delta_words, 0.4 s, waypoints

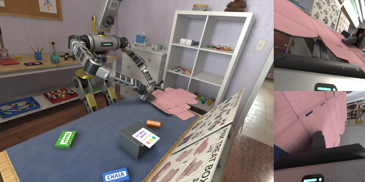R 181 470 954, 73 57 39, 53 -82 21, 0. L 278 503 1102, 29 -1 -96, -91 -32 -27, 0. Base. Camera 494, 4 41 91, 99 -11 0

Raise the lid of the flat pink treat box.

R left 20 down 5 near 15 ccw 1 open 1 L right 12 down 2 away 2 cw 3 open 5 B500500500
